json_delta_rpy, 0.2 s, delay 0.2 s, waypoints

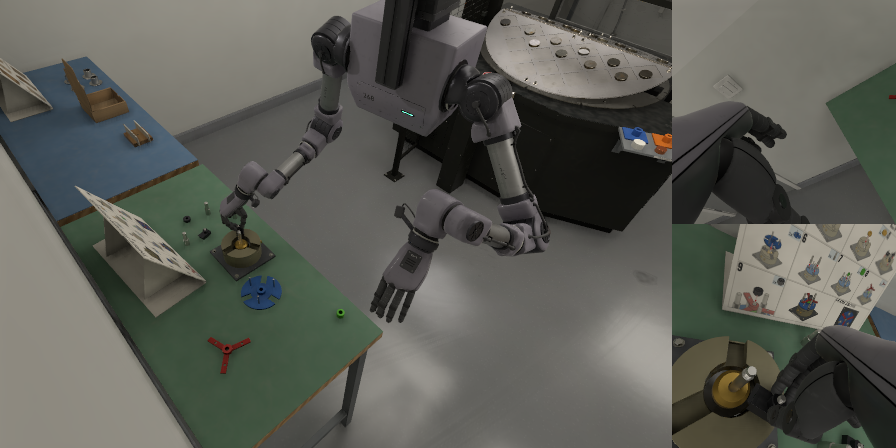R 345 -379 107, -12 10 -99, 76 -63 -15, 9, tips 15 33 124, 21 58 126, 5 56 125, -12 43 56, -28 40 51. L 440 270 409, 0 0 -100, -100 0 0, 96, tips 15 12 123, 26 -105 124, 5 -106 125, -16 -106 122, -40 -102 103. Base. Camera 967 462 1193, -57 -39 -72, -61 79 5

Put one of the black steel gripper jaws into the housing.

{"right": {"position": {"x": -0.6, "y": -0.1, "z": 1.1}, "rotation": {"roll": -0.2, "pitch": -0.2, "yaw": 0.1}, "grip": 0.00, "thumb": {"thumb_x": 3.4, "thumb_y": 20.2, "thumb_z": -7.1}, "index": {"index_x": -1.0, "index_y": -14.9, "index_z": -5.9}, "middle": {"middle_x": 0.0, "middle_y": -7.2, "middle_z": -3.9}, "ring": {"ring_x": 0.1, "ring_y": 0.1, "ring_z": 0.0}, "little": {"little_x": 0.4, "little_y": -0.4, "little_z": 0.2}}, "left": {"position": {"x": 0.8, "y": -0.5, "z": 0.0}}, "base": {"forward": -0.2, "left": 0.3, "turn_left": 0.0}}
